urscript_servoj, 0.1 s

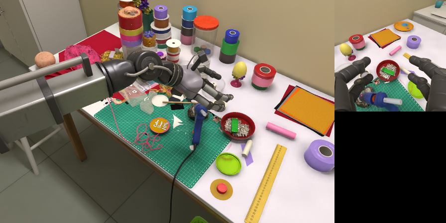R joints 63 91 91 -29 -36 124, 384 -798 223, 12 -85 -51, -99 -14 1, 70, tips 18 -43 147, 18 43 147, -18 43 146, -18 -42 147. Torso joints 768. Camera -143 -591 729, 67 -8 -74, -9 -100 2
servoj([1.0921, 0.091, 0.091, -0.5148, -0.6236, 2.1693])
rq_move(114)
set_thumb([0.018, -0.043, 0.147])
set_index([0.018, 0.043, 0.147])
set_middle([-0.018, 0.043, 0.146])
set_ring([-0.018, -0.042, 0.147])
set_torso([0.768])

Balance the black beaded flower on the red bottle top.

servoj([1.0152, 0.096, 0.096, -0.6144, -0.6478, 2.2879])
rq_move(113)
set_ring([-0.018, -0.044, 0.147])
